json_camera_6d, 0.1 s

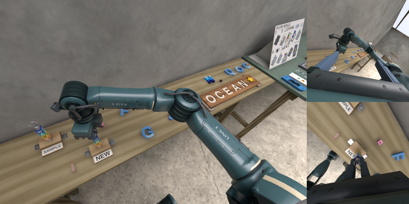R -218 117 531, -9 63 77, -2 -77 63, 14. L -245 175 210, 49 -60 63, 84 15 -52, 110. Base. Camera 632, 9 -63 -77
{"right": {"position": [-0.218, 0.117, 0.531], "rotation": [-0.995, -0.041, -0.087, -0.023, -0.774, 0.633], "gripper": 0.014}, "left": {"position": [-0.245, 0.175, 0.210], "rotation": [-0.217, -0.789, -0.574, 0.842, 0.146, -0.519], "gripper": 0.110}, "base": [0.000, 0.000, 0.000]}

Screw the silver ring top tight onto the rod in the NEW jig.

{"right": {"position": [-0.218, 0.117, 0.531], "rotation": [-0.996, -0.048, -0.081, -0.014, -0.774, 0.633], "gripper": 0.000}, "left": {"position": [-0.245, 0.175, 0.210], "rotation": [-0.218, -0.789, -0.574, 0.842, 0.146, -0.519], "gripper": 0.110}, "base": [0.000, 0.000, 0.000]}
